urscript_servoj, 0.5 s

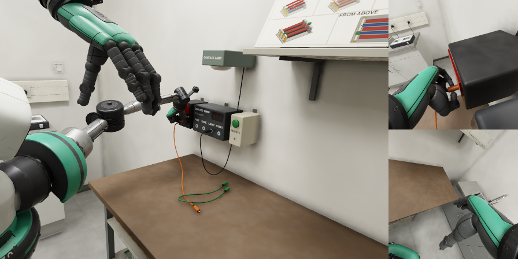R joints 161 11 -81 76 -71 107 -110, 361 50 463, 0 0 -100, 100 0 0, 96, tips 15 -12 123, 21 106 124, 4 106 125, -13 107 122, -28 104 102. L joints 26 107 -18 46 63 -82 108, 240 903 207, 23 37 -90, 84 -55 -1, 7, tips 16 -31 106, 18 -61 108, 6 -45 63, -10 -43 56, -22 -42 51. Torso joints 179. Base. Camera 554 -296 531, -19 94 -27, 98 21 5
servoj([2.8159, 0.1901, -1.4198, 1.3311, -1.2355, 1.8681, -1.9202]) # right
rq_move(0) # right
set_thumb([0.015, -0.012, 0.123]) # right
set_index([0.021, 0.106, 0.124]) # right
set_middle([0.004, 0.106, 0.125]) # right
set_ring([-0.013, 0.107, 0.122]) # right
set_little([-0.028, 0.104, 0.102]) # right
servoj([0.4494, 1.8604, -0.3190, 0.7977, 1.0980, -1.4252, 1.8763]) # left
rq_move(236) # left
set_thumb([0.016, -0.031, 0.106]) # left
set_index([0.018, -0.061, 0.108]) # left
set_middle([0.006, -0.045, 0.063]) # left
set_ring([-0.010, -0.043, 0.056]) # left
set_little([-0.022, -0.042, 0.051]) # left
set_torso([0.179])
set_base([0.000, 0.000, 0.0000])

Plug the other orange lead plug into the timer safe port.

servoj([2.8161, 0.1915, -1.4195, 1.3327, -1.2352, 1.8682, -1.9197]) # right
servoj([0.5110, 1.8815, -0.3653, 0.8366, 1.0980, -1.4478, 1.8819]) # left
rq_move(216) # left
set_thumb([0.017, -0.026, 0.106]) # left
set_index([0.016, -0.068, 0.107]) # left
set_middle([0.006, -0.045, 0.072]) # left
set_ring([-0.010, -0.041, 0.063]) # left
set_little([-0.021, -0.039, 0.059]) # left
set_base([0.000, 0.000, -0.0004])
